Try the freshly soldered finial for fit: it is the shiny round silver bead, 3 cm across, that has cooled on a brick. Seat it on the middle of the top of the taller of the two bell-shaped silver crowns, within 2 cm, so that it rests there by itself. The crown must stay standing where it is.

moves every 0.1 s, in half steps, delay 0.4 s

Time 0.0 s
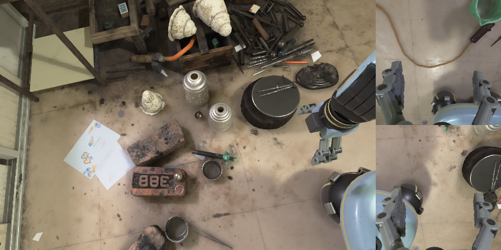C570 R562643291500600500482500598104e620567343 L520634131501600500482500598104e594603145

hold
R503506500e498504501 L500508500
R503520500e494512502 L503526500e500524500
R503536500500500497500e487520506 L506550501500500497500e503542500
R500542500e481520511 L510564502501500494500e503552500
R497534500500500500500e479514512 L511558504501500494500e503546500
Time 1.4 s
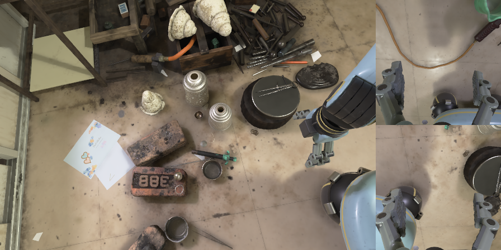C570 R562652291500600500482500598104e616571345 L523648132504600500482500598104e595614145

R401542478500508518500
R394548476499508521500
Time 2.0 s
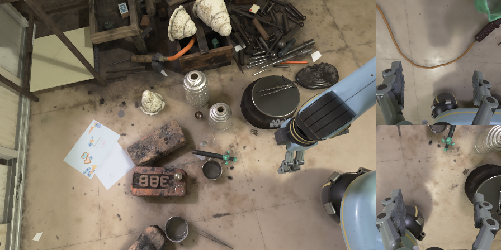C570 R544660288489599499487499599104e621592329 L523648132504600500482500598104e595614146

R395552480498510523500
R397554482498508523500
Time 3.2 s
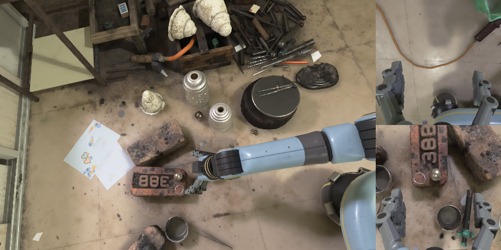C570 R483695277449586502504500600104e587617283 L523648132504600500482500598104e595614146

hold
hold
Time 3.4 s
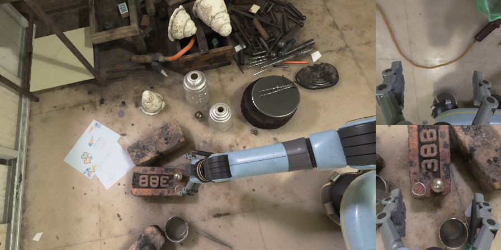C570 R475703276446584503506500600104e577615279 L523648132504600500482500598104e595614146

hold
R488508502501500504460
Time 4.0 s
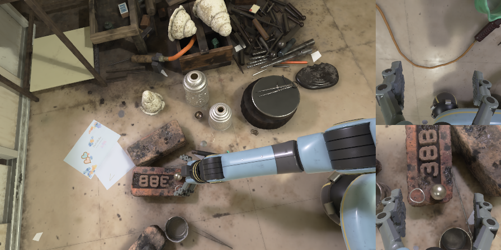C570 R472706277445584503505500600104e569612277 L523648132504600500482500598104e595614146

R494506499500500503500
hold
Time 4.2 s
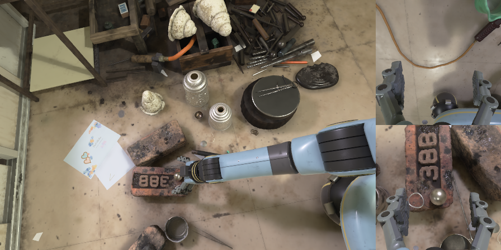C570 R470709277442581503505500600089e565611276 L523648132504600500482500598104e595614146

R504504505
hold
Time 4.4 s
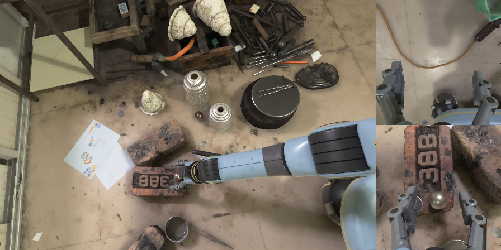C570 R468710277440580503505500600061e560608274 L523648132504600500482500598104e595614146

hold
R509502505502500490500
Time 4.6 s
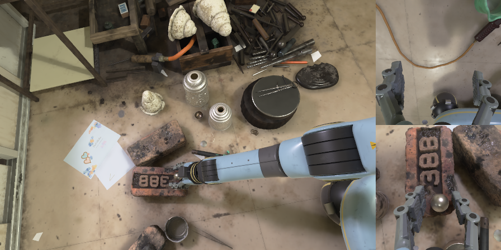C570 R467710276439579503505501600047e556605273 L523648132504600500482500598104e595614145

R514498504502500483500
R515500503500500482500
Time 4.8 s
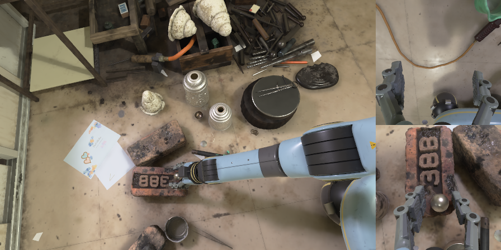C570 R467710276439579503505501600047e555605273 L523648132504600500482500598104e595614145

R508500501500500487500
hold
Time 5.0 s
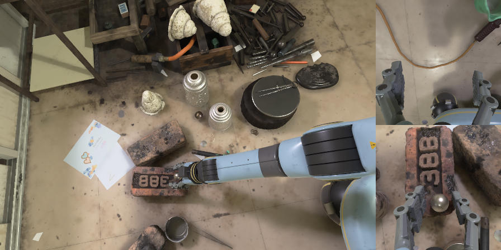C570 R467710276439579503505501600047e555605273 L523648132504600500482500598104e595614145

R501498502
hold
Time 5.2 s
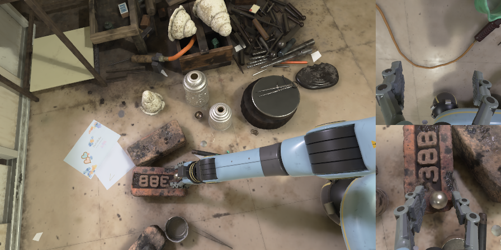C570 R469710277445584503505500600047e557607274 L523648132504600500482500598104e595614146

hold
R500500500500500500476
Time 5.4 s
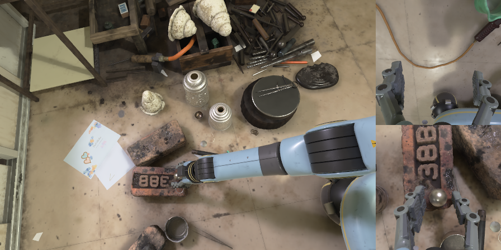C570 R469710277448585503505500600047e557607274 L523648132504600500482500598104e595614146

hold
hold
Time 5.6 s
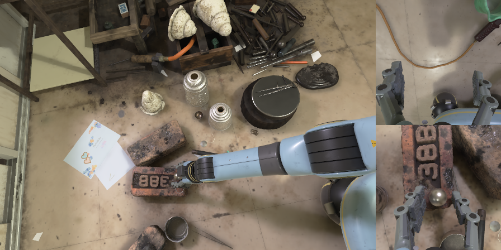C570 R470710277448586503505500600047e557607274 L523648132504600500482500598104e595614145

hold
R500498500
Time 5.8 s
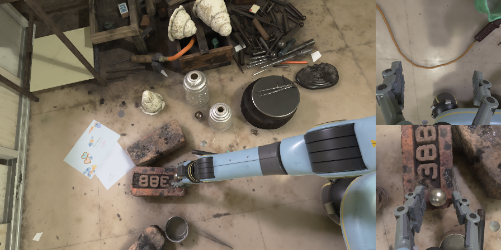C570 R470710277448586503505500600047e557607274 L523648132504600500482500598104e595614145

hold
hold
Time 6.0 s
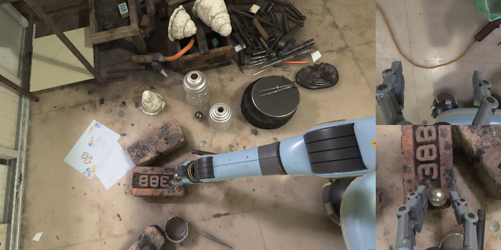C570 R469710277449586503505500600034e557606274 L523648132504600500482500598104e595614145

hold
R504480502
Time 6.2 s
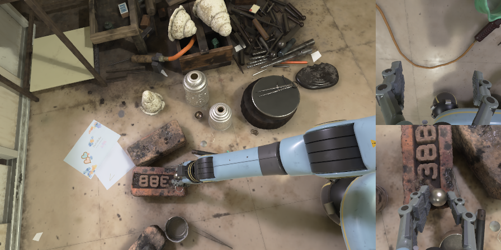C570 R470710277449586503505500600030e557606274 L523648132504600500482500598104e595614145

R511458504500502500500
R520434517499508498500
R524418529499514498500
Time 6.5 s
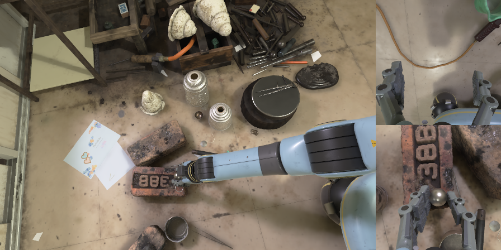C570 R470710277449586503505500600030e557607274 L523648132504600500482500598104e595614145

R527412551497518497500
R527418566499520496500
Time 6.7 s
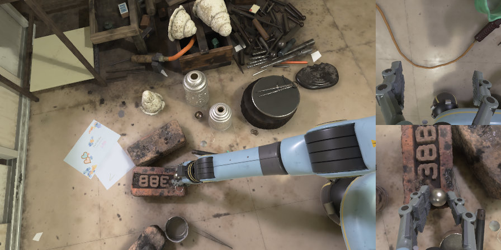C570 R470709277449586503505500600030e560608275 L523648132504600500482500598104e595614145

R522428583499522496500
R520436593499522496500
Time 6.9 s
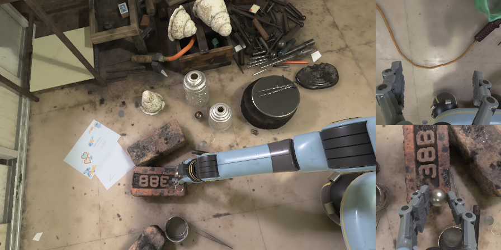C570 R472703278449586504508500600030e569612278 L523648132504600501482500598104e595614145

R519446601498522494500
R517456605498520494500
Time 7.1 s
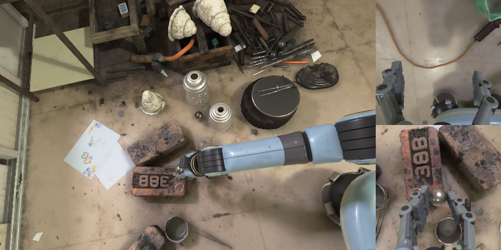C570 R475694283450587506514501599030e577614283 L523648132504600501482500598104e595614145

R515464609499520496500
R514470611499522496500
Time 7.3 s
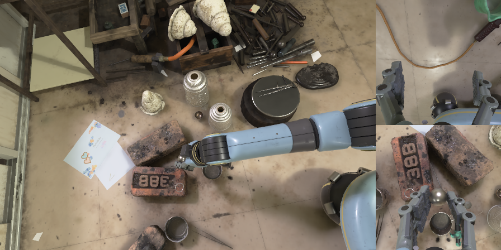C570 R477686291452587510521501598030e581614290 L523648132504600501482500598104e595614145

R512476612498522494500
R512482612498522494500
